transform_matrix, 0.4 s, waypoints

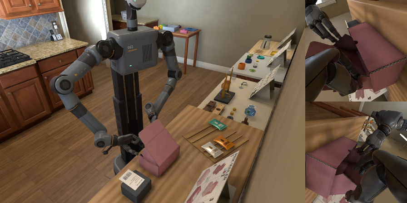R 424 -220 140, 86 41 -31, -44 90 -3, 50, tips 17 13 124, 27 80 124, 6 80 125, -13 41 66. L 395 -23 116, 89 32 -34, -35 94 -4, 0, tips 16 -35 123, 24 -48 124, 6 -51 122, -14 -43 56. Base. Camera 1124 -607 971, -69 48 -54, 58 82 -2
right matrix: -0.271 -0.438 0.857 0.424 -0.160 0.898 0.409 -0.220 -0.949 -0.027 -0.313 0.140; gripper: 0.050; thumb: 0.017 0.013 0.124; index: 0.027 0.080 0.124; middle: 0.006 0.080 0.125; ring: -0.013 0.041 0.066
left matrix: -0.303 -0.352 0.886 0.395 -0.150 0.935 0.320 -0.023 -0.941 -0.036 -0.336 0.116; gripper: 0.000; thumb: 0.016 -0.035 0.123; index: 0.024 -0.048 0.124; middle: 0.006 -0.051 0.122; ring: -0.014 -0.043 0.056
base: 0.000 0.000 0.000

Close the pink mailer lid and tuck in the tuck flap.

right matrix: -0.053 -0.613 0.788 0.419 -0.289 0.765 0.576 -0.221 -0.956 -0.197 -0.218 0.157; thumb: 0.017 0.014 0.123; index: 0.026 0.081 0.124
left matrix: -0.305 -0.352 0.885 0.396 -0.149 0.935 0.321 -0.023 -0.941 -0.034 -0.337 0.114; thumb: 0.018 -0.050 0.118; index: 0.023 -0.037 0.119; middle: 0.006 -0.048 0.121
